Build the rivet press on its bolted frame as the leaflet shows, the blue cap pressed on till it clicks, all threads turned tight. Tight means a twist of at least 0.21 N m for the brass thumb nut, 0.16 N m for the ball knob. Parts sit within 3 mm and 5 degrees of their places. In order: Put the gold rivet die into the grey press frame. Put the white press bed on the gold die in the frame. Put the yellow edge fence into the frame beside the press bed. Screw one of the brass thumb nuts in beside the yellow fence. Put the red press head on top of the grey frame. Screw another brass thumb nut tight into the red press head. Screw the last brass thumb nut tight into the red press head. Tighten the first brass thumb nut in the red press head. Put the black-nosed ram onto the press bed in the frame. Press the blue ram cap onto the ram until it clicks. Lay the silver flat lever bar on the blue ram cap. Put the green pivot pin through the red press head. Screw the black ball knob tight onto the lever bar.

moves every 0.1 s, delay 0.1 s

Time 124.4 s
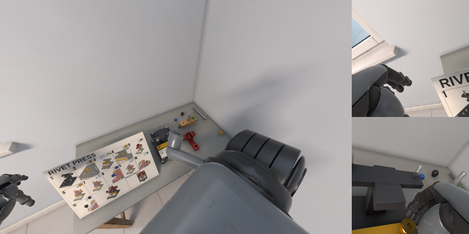C547 R491677356481598502506499600025t516527623i526570624m506568624r487541560e568620278 L364624271500600500582500442096t517513622i529394623m506393625r482393621e403599171 E456547

Rt502520495i499490498m500491498r500500503
Rt503532487i499485495m500485494r500500497
R500500499500504500500t504535485i499483494m500485493r500500497
R499500500500522501500t504531487m500486494r500500497
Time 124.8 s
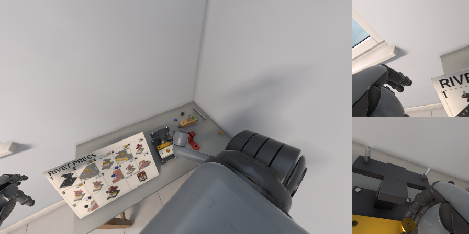C547 R492678356481598499489499599019t516531622i525567624m506565623r487541563e576614283 L365625271500600500582500442096t517513622i529394623m506393625r482393621e404599171 E456547

R498499500500540501500t505523492i499486496m500489496r500500497e457526475
R498499500500549500500t505518494i499490497m500493498
R498500499500548500500t503514496i499493498m500495498e446519491
R498499500501531499500t500506498i500498499m500498499r500500501
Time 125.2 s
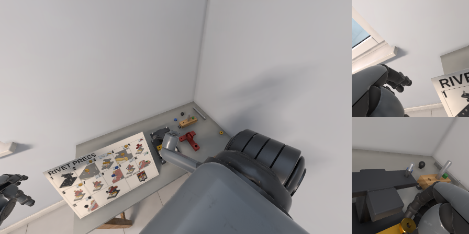C547 R491678356482598509545500589019t516530623i525567624m506564624r487541560e561623275 L365624271500600500582500442096t517513622i529394623m506393625r482393621e403599171 E456547

R499499501501509499500t499500500i500501500m500500499r500500502
R501500502500481500500t500499500m500500499e524493506
R502500502500459500500t500499500i500502500m500501500
R502500501500450500500t500499500i500502500m500502500e558474521
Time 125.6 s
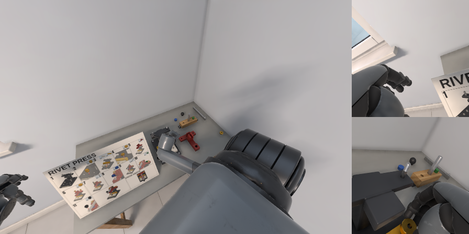C547 R491678356483598509543499590023t515528623i525568624m506566623r487540562e557624275 L365625271500600500582500442096t517513622i529394623m506393625r482393621e404599171 E456547

R501500501500451500500t502500500i500499500m500503501r500500505
R501500501500469500500i500497500m500502501
Rt502500500m500502501
Rt500499500i500497500
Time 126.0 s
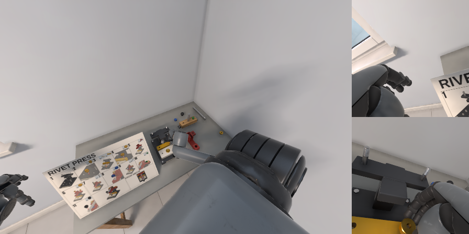C547 R491678356481598499489499599025t517527623i525568624m506569624r487540566e576614283 L364624271500600500582500442096t517513622i529394623m506393625r482393621e403599170 E456547

R500499499500504500500t501513497i500496499m500495498r500500499
R499500499500521500500t503526492i499489497m500488496r500500497
R499500499500540501500t503529490i499487496m500487495e459527476
R498500499500549500500t504525491m500491497r500500497
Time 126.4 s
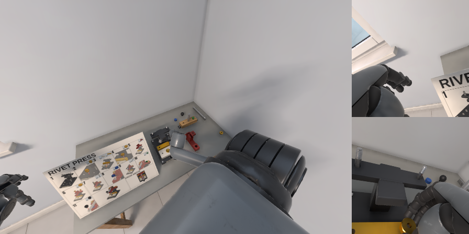C547 R491678356481598502510500599019t516530623i525567624m506565623r487541565e573617281 L364624271500600500582500442096t517513622i529394623m506393625r482393621e403599171 E456547

R498500500500548500500t503519494i499490497m500493498
R498499500500531500500t502506498i500496499m500498499r500500501
R499500501500509499500t501499500i500501500m500501500
R501500502500481499500t501498500i500501500m500501500e523493507
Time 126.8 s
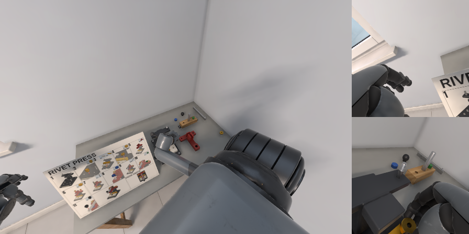C547 R491677356485598512560500580021t515529623i525568624m506566623r487540564e553625274 L365624271500600500582500442096t517513622i529394623m506393625r482393621e404599171 E456547

R502500502500459500500t501498500i500502500m500502500
R502500501500449500500i500502500e559474521
R501500501500451500500t501499500i500498500m500502501r500500502
R501499501500469500500i500496500m500502501
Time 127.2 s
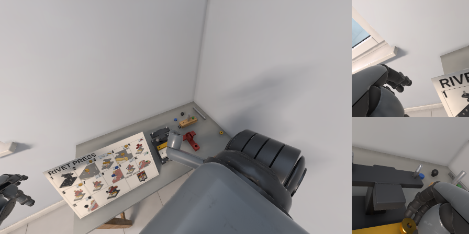C547 R491678356482598502507499600025t516527623i526570624m506567623r487541565e569619279 L364624271500600500582500442096t517513622i529394623m506393625r482393621e403599171 E456547

Rt501499501m500502501
Rt501505500i500498500m500498500
R499500499500504501500t502517496i499493498m500492498r500500498
R500500499500521501500t502518495r500500497e480515485
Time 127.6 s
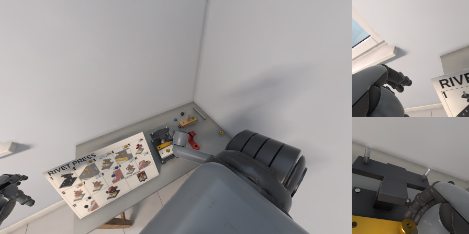C547 R491677356481598498490500599024t517528623i525568625m506568624r487540566e577614283 L365625271500600500582500442096t517513622i529394623m506393625r482393621e404599171 E456547

R500500499500540500500t502513496m500495498
R499500499500550500500t502516495i499490497m500493497r500500497e444527478
R498500499501548500500t501513496i499492498m500495498
R498499499501530499500t500504499i500498500m500498500r500500501
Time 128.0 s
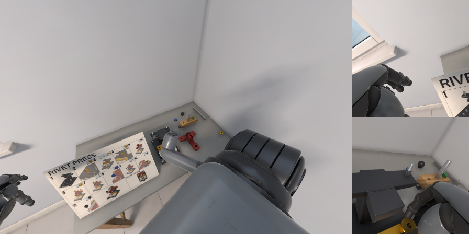C547 R491677356482598509547500589020t517530623i525567624m506565623r487541563e562623275 L365624271500600500582500442096t517513622i529394623m506393625r482393621e404599171 E456547

R500499500500508499500t500499500i500501500m500501500
R501500501500480500500t501498500i500501500m500501500
R502500502500458500500t501498500i500502500m500502500e551483512
R502500501500449500500t501498500i500503500m500502500
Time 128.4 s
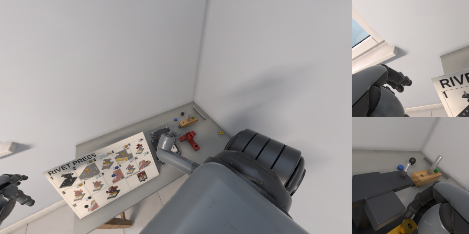C547 R491678356482598508535499594024t517527623i525568625m506568624r487541564e562623276 L365625271500600500582500442096t517513622i529394623m506393625r482393621e404599171 E456547

R502500501500451500500i500497500m500499501r500500503e554469528
R501500501500469500500t500506499i500496499m500498499r500500502
Rt502520494i499489497m500491497r500500499
Rt503533488i499485495m500486494r500500497
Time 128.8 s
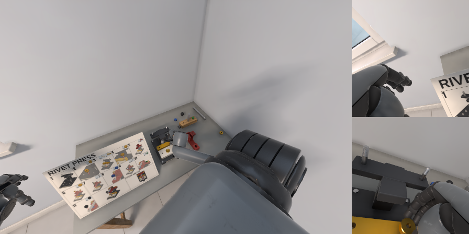C547 R491678356481598499490499599023t517528623i525567624m506567624r487540566e576615283 L364624271500600500582500442096t517513622i529394623m506393625r482393621e403599170 E456547

R500499499500503500500t504535485i499483494m500486494 L499500499
R499499500500521500500t504531487i499483495m500487495r500500497
R499499500500540501500t504523492i499487497m500490497r500500497
R499499499500549501500t504520493i499489497m500492497e445527477
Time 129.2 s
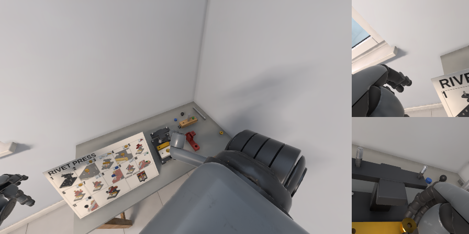C547 R491678356481598502510500599018t515531623i525566624m506565623r487541562e573617280 L364624271500600500582500442096t517513622i529394623m506393625r482393621e403599171 E456547

R498499499500548500500t503516495i499492498m500494498
R498499500500531499500t501506498i500497499m500498499r500500501
R500499500500509499500t499500500i500500499m500500499
R501500501500481500500t500499500i500501500m500500499
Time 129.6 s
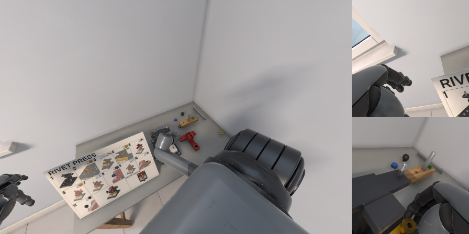C547 R491678356485598512561500579020t515530623i525567624m506566624r487540561e553626273 L365625271501600500582500442096t517513622i529394623m506393625r482393621e404599171 E456547

R502500502500459500500t500499500i500502500m500501500e550484512
R502500501500449500500t500499500i500502500m500502500
R502500501500451500500t501500500i500498500m500503501r500500505e555470528
R501499501500470500500t502506499m500499500
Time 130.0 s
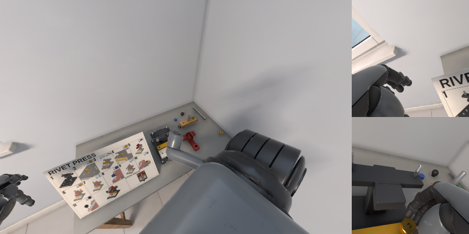C547 R491678356481598502507499600025t515527623i526569624m506567623r487541562e568620278 L364624271500600500582500442096t517513622i529394623m506393625r482393621e403599171 E456547

R500499500500489500500t503520494i499490498m500492498r500500502
R499500499t504532488i499485496m500485495r500500497
Ri499485495r500500497
Ri499484495r500500497
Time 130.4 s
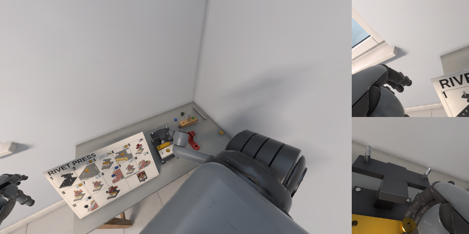C547 R491678356482598499489499599019t516531623i525567624m506565623r487540564e577614283 L365624271500600500582500442096t517513622i529394623m506393625r482393621e403599171 E456547

Rt503522492i499487496m500491497r500500497
R500499501500503501500t503516495i499491497m500494498
R499500500500521501500r500500497
R499500499500541500500i499491498r500501497e456526475
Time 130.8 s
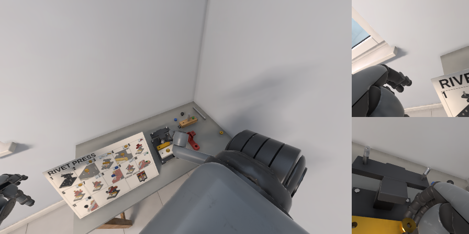C547 R491677356480598500494499600019t516530623i525567624m506565623r487540561e576615282 L364624271500600500582500442096t517513622i529394623m506393625r482393621e403599171 E456547

R498500499500550500500
R498500499500548500500t502513497i499493499m500496499e445519490
R499499500500531499500t501504499i500498499m500498499r500499501
R500500501500509499500t500499500i500500499m500500499
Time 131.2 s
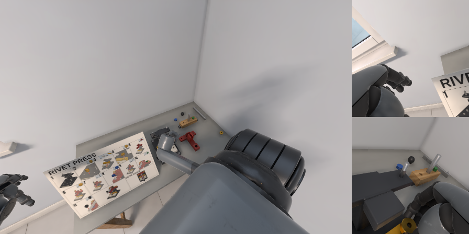C547 R491678356484598511557500582020t515530623i525567625m506566624r487541558e556625274 L365625271500600500582500442096t517513622i529394623m506393625r482393621e404599171 E456547

R501500501500482500500t501499500i500501500m500501500e524493506
R502500501500459500500t501499500i500502500m500502500
R502500501500449500500t501498500i500503500m500502500e559474520
R502500501500451500500t501500500i500498500m500502501r500500508
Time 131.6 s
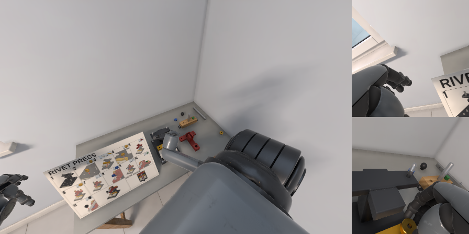C547 R491678356482598505525499597024t516527623i526569624m506567623r487540559e563622277 L364625271500600500582500442096t517513622i529394623m506393625r482393621e403599171 E456547

R501500501500470500500t502506499i500498500m500499501r500500507
R500500500500489500500t503520494i499491498m500492498r500500504
Rt504533487i499485495m500485494r500501498
R499499500500504501500t504535485i499483495m500486494r500500497
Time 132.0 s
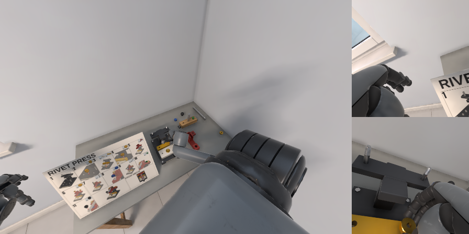C547 R491678356481598498488499599020t516530623i525567624m506565623r487540565e577614284 L364624271500600500582500442096t517513622i529394623m506393625r482393621e403599170 E456547

R499499500500522501500t505532487r500500497e480515486
R499499500500541500500t506530488i499484495m500488495r500500497
R498499500500550500500t506527490i499486496m500490497
R498499500500548500500t504519494i499491498m500494498e443521486
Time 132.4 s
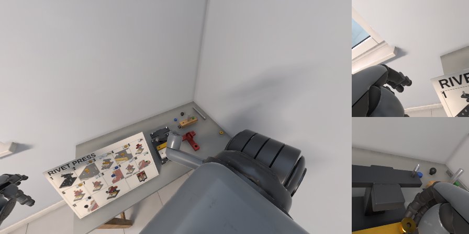C547 R491678356481598506528500596018t515531623i525567624m506564623r487540561e568620278 L364624271500600500582500442096t517513622i529394623m506393625r482393621e403599171 E456547

R498499500501531500500t501507498i500497499m500498499r500500501
R499500501501509499500t500500499i500501500m500500499
R501500502500482499500t500499500i500501500m500500499
R502500502500459500500t500499500i500502500m500501500r500500501e548484511
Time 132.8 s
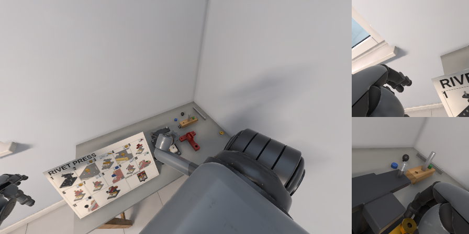C547 R491678356485598511557499582022t514529623i525568624m506566623r487541562e553625274 L365625271500600500582500442096t517513622i529394623m506393625r482393621e404599171 E456547

R502500501500449500500t500499500i500503500m500502500
R502500501500451500500t503499500i500498500m500503501r500500505e553470528
R501500501500469500500t503506499m500499500
Rt504520495i499490498m500492498r500500501
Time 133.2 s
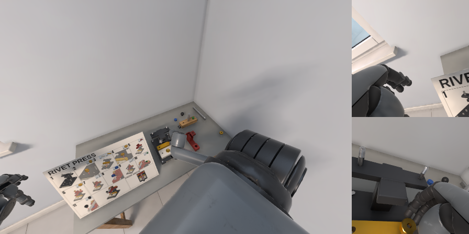C547 R491678356481598499490499599025t516527623i525568625m506568624r487540566e576614284 L364624271500600500582500442096t517513622i529394623m506393625r482393621e403599170 E456547

Rt504533487i499485495m500485494r500500497
R499499500500504500500t505535485i499483494m500485494r500500497
R499499500500522501500t505532486i499482494r500500497
R499499500500541501500t506529489i499484495m500488496r500500497e457526475
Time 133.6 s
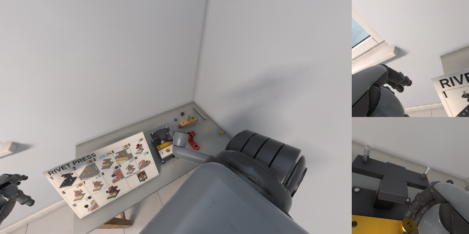C547 R491678356481598500495499600018t515531622i525567624m506564623r487540563e576614284 L364624271500600500582500442096t517513622i529394623m506393625r482393621e403599171 E456547

R498499500500550500500t506526491i499486496m500490497
R498499500500548500500t504518494i499491498m500494498
R498499500501531500500t501507498i500497499m500498499r500500501
R499499501501509499500t500500499i500501500m500500499r500500502
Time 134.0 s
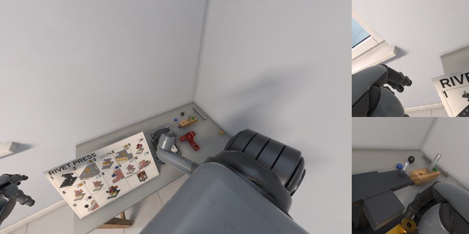C547 R491678356484598511557500582019t515531623i525567625m506565624r487540560e556625274 L365625271500600500582500442096t517513622i529394623m506393625r482393621e404599171 E456547

R501499502500481499500t500499500i500501500m500500499e523494506
R502500502500459500500t501499500i500502500m500501500
R502500501500449500500t501499500i500503500m500502500e559475521
R501500501500451500500t503499500i500498500m500503501r500500504
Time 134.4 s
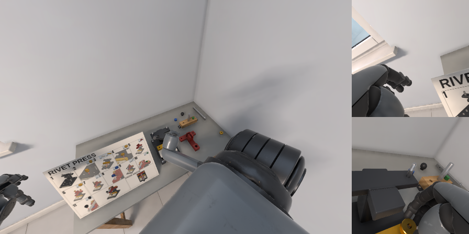C547 R491678356482598506525499597024t514528623i526569624m506566623r487540562e562622276 L364624271500600500582500442096t517513622i529394623m506393625r482393621e403599171 E456547

R501499501500470500500t503506499m500499500
R500499500500489500500t503520495i499490498m500492498r500500501
Rt504533487i499485495m500485494r500500497
R500500500500504500500t505535485i499482494m500485494r500500497
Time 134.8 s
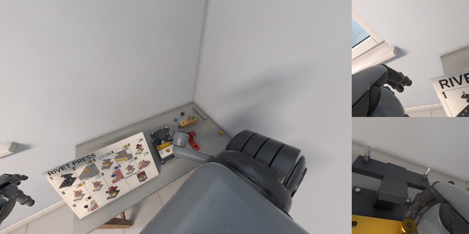C547 R491678356481598499489499599020t516530623i525567624m506565623r487540565e576614283 L364624271500600500582500442096t517513622i529394623m506393625r482393621e403599170 E456547

R499500500500522501500t505532486r500500497e479515486
R499499500500540501500t505528489i499484495m500488496r500500497
R498499500500550500500t505525491i499486496m500490497
R498499500500548500500t504518495i499491498m500493498e442520486
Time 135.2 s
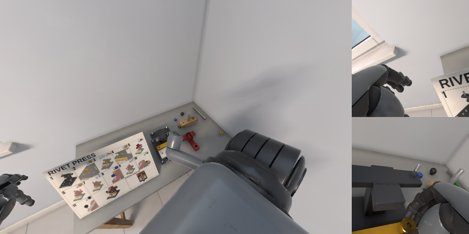C547 R491678356481598506528500596018t515531623i525567624m506564623r487540561e567620277 L364624271500600500582500442096t517513622i529394623m506393625r482393621e403599171 E456547

R498500500500531500500t501507498i500497499m500498499r500500501
R499500501501509499500t500500499i500501500m500500499r500500502
R501500501500481499500t500499500i500501500m500500499
R502500502500459500500t501499500i500502500m500501500e549485511
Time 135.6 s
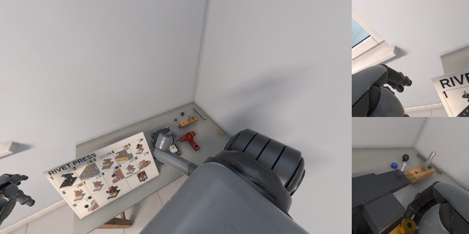C547 R491678356485598511557499582022t514529623i525568625m506566623r487540561e553625273 L365625271500600500582500442096t517513622i529394623m506393625r482393621e404599171 E456547

R501500502500450500500t501499500i500503500m500502500
R501500501500451500500t502499500i500497500m500503501r500500505e554470528
R501500501500469500500t502505499m500499500
Rt503520495i499490498m500492498r500500501
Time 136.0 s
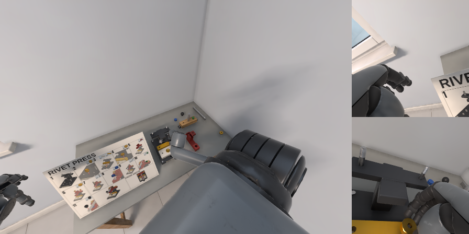C547 R491678356482598499490499599024t516527623i525568625m506568624r487540566e576615283 L364624271500600500582500442096t517513622i529394623m506393625r482393621e403599171 E456547

R500500499t504533488i499485495m500485495r500500497
R500499499500504501500t505535485i499483494m500485494r500500497
R499499500500522501500t505530488m500487495r500500497
R499499500500541500500t504522492i499486496m500490496r500500497e456526475
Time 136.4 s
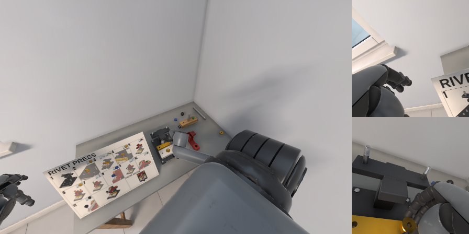C547 R491678356481598500495499600018t515531623i525567624m506564623r487540563e576615282 L364624271500600500582500442096t517513622i529394623m506393625r482393621e403599171 E456547

R498499500500550500500t504517495i499491498m500494498
R497499500500548500500t503513497i499493499m500496499
R498499500501531500500t501505499i500498500m500498500r500500501e465510498
R499500500501509499500t500501500i500500499m500500499r500500502
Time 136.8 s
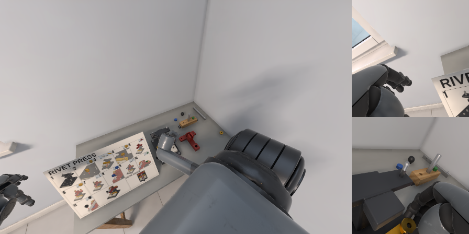C547 R491678356484598511558500582020t515530623i525568625m506566624r487540560e555625273 L365625271500600500582500442096t517513622i529394623m506393625r482393621e404599171 E456547

R501500502500481499500t500499499i500501499m500500499e526493510
R502500502500459500500t500499499i500502499m500501499
R502500501500449500500t501499499i500503500m500502500e559474521
R502500501500451500500t502499500i500499500m500502501r500500504
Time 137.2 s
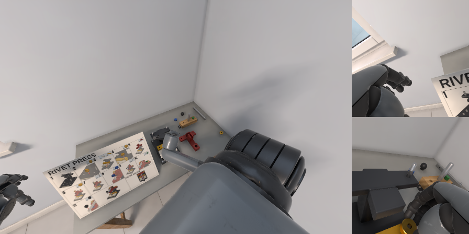C547 R491678356482598506525499597024t515528623i526569624m506567623r487540562e563622277 L364624271500600500582500442096t517513622i529394623m506393625r482393621e403599171 E456547

R501500501500469500500t502499501i500497501
Rt502498501m500502501
Ri500496500
R500499499t501512497i500495498m500494498
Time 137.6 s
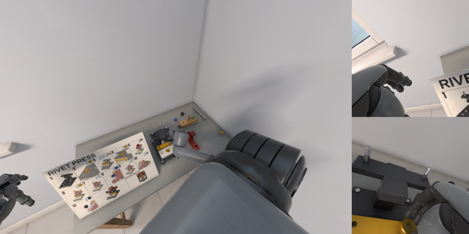C547 R491678356481598499489499599026t517526624i525568625m506569624r487540566e577614284 L364624271500600500582500442096t517513622i529394623m506393625r482393621e403599170 E456547

Rt502526492i499488496m500487496r500500497
Rt504534486i499484494m500483493
Rt503525491i499487496m500489496
Rt503521493m500490497r500500497
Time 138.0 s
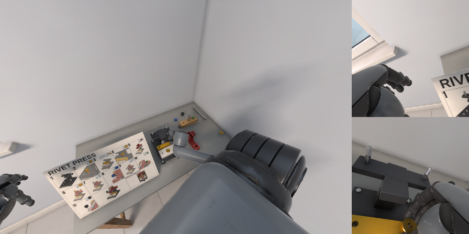C547 R491678356481598499489499599019t517531623i525566624m506565623r487540564e577614284 L364624271500600500582500442096t517513622i529394623m506393625r482393621e403599171 E456547

R500500500500511500500t503523491i499487496m500489496
R500500500500532500500t503521493i499488497m500490497r500500497e469521480
R499500499500547500500t502516495i499491498m500493498r500500497
R499500499500551500500t501514496i499492498m500495498
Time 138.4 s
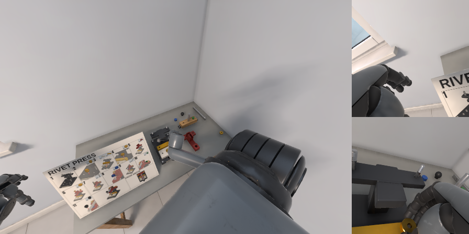C547 R491678356481598504520499598019t517530623i525566624m506565624r487540561e571618280 L364624271500600500582500442096t517513622i529394623m506393625r482393621e403599171 E456547

R499500499500540500500t500507498i500496499m500497499r500500499
R499500499500520500500t500501500i500500499m500499500r500500502
R501500500500494500500t501499500i500501500m500500499e509498504
R502500501500468500500t501499500i500501500m500501500
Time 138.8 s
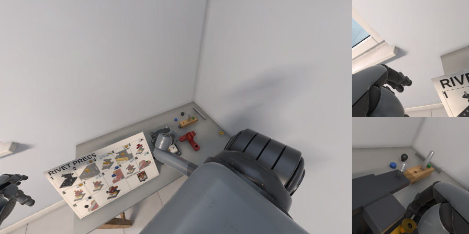C547 R491678356485598512561500580022t517529623i525567624m506567624r487540560e552626273 L365625271501600500582500442096t517513622i529394623m506393625r482393621e404599170 E456547

R502500501500452500500t500498500i500502500m500502500e557479517
R502500501500447500500t500498500i500503500m500503500
R501499501500459500500t499500500i500500501m500501501r500500506
R500499500500480500500t500513497i499493499m500494499r500500504
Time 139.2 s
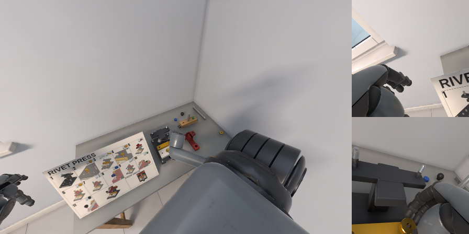C547 R491678356481598500493499600027t517526623i526570625m506569624r487540562e575615283 L364624271500600500582500442096t517513622i529394623m506393625r482393621e403599171 E456547

Rt502527491i499485496m500487496r500501501
Rt504536485i499481494m500483493r500500497
R499499500500512501500t504531487i499484494m500487494r500500497
R499499500500532501500t504527490i499485495m500488495r500500497e468521480
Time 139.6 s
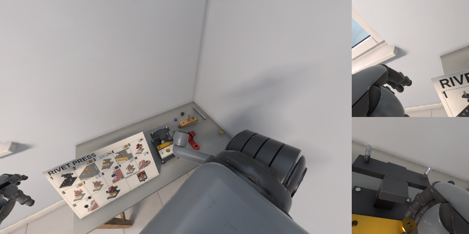C547 R492678356481598499491499600018t516531623i525567624m506565624r487541563e577614284 L365624271500600500582500442096t517513622i529394623m506393625r482393621e403599171 E456547

R499499500500546500500t504519494i499489497m500492497r500500497
R498499500500551500500t504518495i499491498m500493498
R498499499501540500500t502510498i500496499m500496499r500500499e452515491
R499499500501520499500t500501500i500500499m500499500r500500502
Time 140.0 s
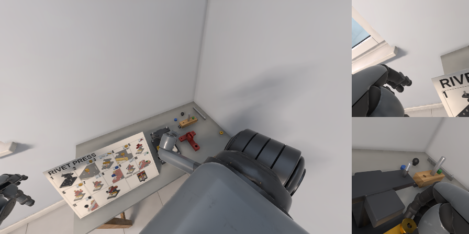C547 R491678356483598510553500585019t515530623i525567625m506565624r487540560e558624275 L365624271500600500582500442096t517513622i529394623m506393625r482393621e404599171 E456547

R500500501500494500500t500499500i500500499m500500499
R502500501500468500500t500499499i500501499m500501499
R502500501500453500500t501499499i500502500m500502499e556479516
R502500501500448500500t500499499i500503500m500503500
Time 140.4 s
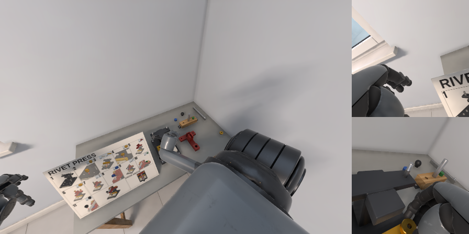C547 R491678356482598507535499594023t515528623i525568624m506566624r487541562e559624275 L364625271500600500582500442096t517513622i529394623m506393625r482393621e403599171 E456547

R501500501500459500500t503511498i500497500m500496500r500500504
R501500500500480500500t504525493i499489498m500489497r500500501
R500500500t506537485i499483495m500483493r500501498
Ri499483495r500500497
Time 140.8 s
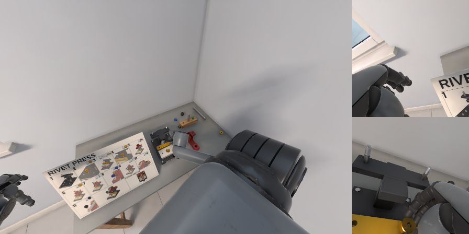C547 R491678356481598499489499599019t516531623i525568624m506565623r487541564e576614283 L364624271500600500582500442096t517513622i529394623m506393625r482393621e403599170 E456547

R499499501500512500500t505532486m500486494r500500497
R498499500500532501500t505528488i499485495m500488495r500500497e467522480
R498500500500547501500t505525490i499487496m500489496
R498500500500551500500t505522492i499490497m500492497r500501497
